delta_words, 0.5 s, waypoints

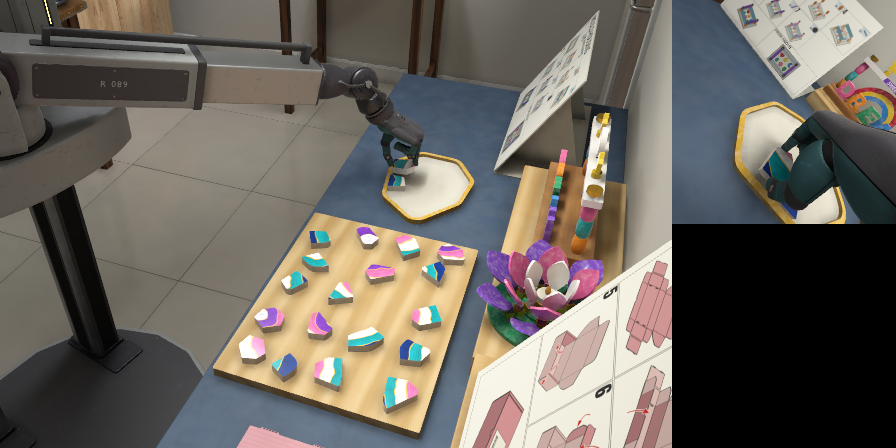R 156 835 1293, -1 100 -1, 100 1 0, 19, tips 14 20 122, 15 76 123, 7 32 70, -8 29 65, -17 31 57. Base. Camera 1682, 0 62 79, 100 0 0

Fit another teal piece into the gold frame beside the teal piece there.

R right 1 down 4 away 1 cw 1 close 15t503516496i502483498m500500501r499500499l501500501 B500500500
